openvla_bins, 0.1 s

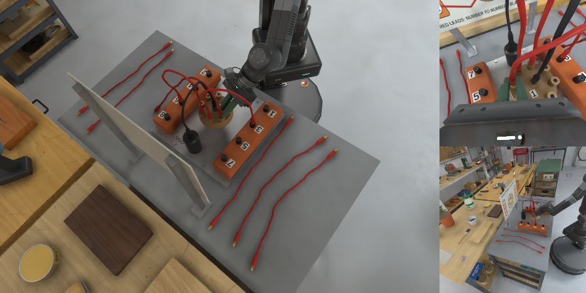R 11 -117 986, -54 65 53, -51 -76 41, 13. Base. Camera 981, -10 -42 -90

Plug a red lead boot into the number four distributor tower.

128 128 129 128 127 128 0 128 128 128
